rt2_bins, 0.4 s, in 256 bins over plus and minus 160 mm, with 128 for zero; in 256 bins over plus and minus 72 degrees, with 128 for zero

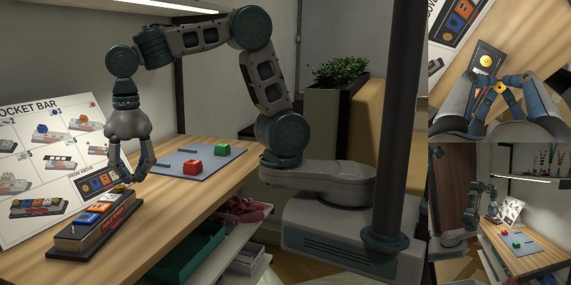R 461 337 102, 0 -1 -100, -99 -11 0, 20, tips 0 -20 156, 20 0 157, 0 19 156, -19 0 156. Base. Camera -160 871 392, 56 -78 -26, -82 -58 -2

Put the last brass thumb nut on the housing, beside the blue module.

0 116 213 125 128 128 158 246 128 128 128 128 128 128 128 128 128 128 128 128 128 128 128
